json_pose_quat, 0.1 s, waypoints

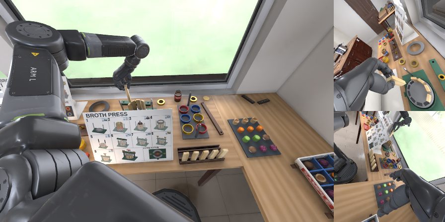R 447 -399 385, 0 0 -100, 17 99 0, 96, tips 15 -12 123, 21 106 124, 4 106 125, -13 107 122, -28 104 102. L 424 471 293, -1 -1 -100, 69 -72 0, 7, tips 16 -35 124, 25 -56 125, 7 -57 125, -10 -43 56, -22 -42 51. Base. Head 27 48. Camera 63 36 684, 59 30 -75, 46 -89 0
{"right": {"position": [0.447, -0.399, 0.385], "rotation": [0.000, 0.085, 0.996, 0.000], "gripper": 0.096, "thumb": [0.015, -0.012, 0.123], "index": [0.021, 0.106, 0.124], "middle": [0.004, 0.106, 0.125], "ring": [-0.013, 0.107, 0.122], "little": [-0.028, 0.104, 0.102]}, "left": {"position": [0.424, 0.471, 0.293], "rotation": [0.003, 0.928, 0.371, -0.006], "gripper": 0.007, "thumb": [0.016, -0.035, 0.124], "index": [0.025, -0.056, 0.125], "middle": [0.007, -0.057, 0.125], "ring": [-0.010, -0.043, 0.056], "little": [-0.022, -0.042, 0.051]}, "base": [0.000, 0.000, 0.000], "head": [0.474, 0.839]}

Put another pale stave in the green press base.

{"right": {"position": [0.448, -0.398, 0.385], "rotation": [-0.002, 0.085, 0.996, 0.001]}, "left": {"position": [0.416, 0.497, 0.230], "rotation": [-0.002, 0.916, 0.401, -0.002], "gripper": 0.000, "thumb": [0.018, -0.049, 0.119], "index": [0.023, -0.048, 0.123], "middle": [0.006, -0.051, 0.122], "ring": [-0.010, -0.044, 0.055]}, "head": [0.465, 0.834]}
